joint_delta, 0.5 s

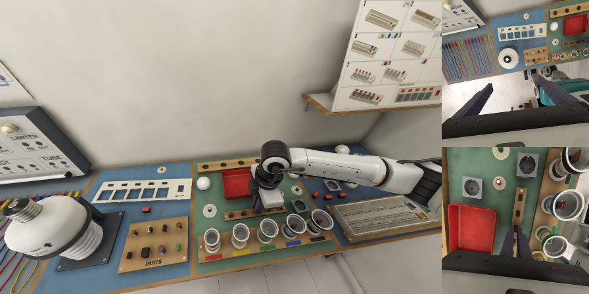R joints 65 43 -81 117 -110 91 -19, 376 -156 38, 0 0 -100, -100 -4 0, 9. L joints 10 124 31 108 -41 112 -146, 268 350 450, 0 0 -100, 0 -100 0, 128. Torso joints 376. Base. Head -6 43. Camera 152 -8 550, 73 -7 -68, -10 -99 0

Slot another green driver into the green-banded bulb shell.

R576521572601620592572491 B500500500
